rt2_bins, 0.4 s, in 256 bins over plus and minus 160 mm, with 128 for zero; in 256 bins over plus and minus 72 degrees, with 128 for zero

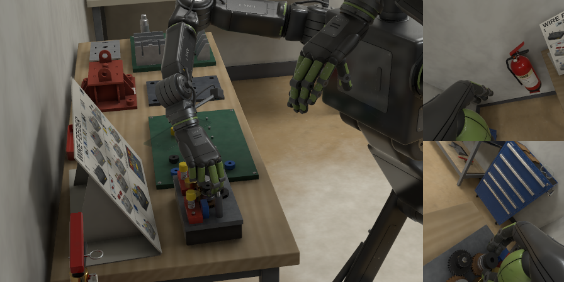R 466 -85 965, 0 -1 -100, -1 100 -1, 29, tips 14 25 124, 24 69 125, 6 69 125, -10 40 66, -21 39 59. L 402 211 1279, 0 0 -100, -100 0 0, 96, tips 15 12 123, 21 -106 124, 4 -106 125, -13 -107 122, -28 -104 102. Base. Camera 1109 1028 1766, -45 -76 -47, -85 53 -4

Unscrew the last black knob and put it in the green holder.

0 127 128 129 129 128 110 175 128 128 128 128 128 128 128 128 128 128 128 128 128 128 128 128 129 128 128 128 128 0 128 128 128 128 128 128 128 128 128 128 128 128 128 128 128 128 128 128
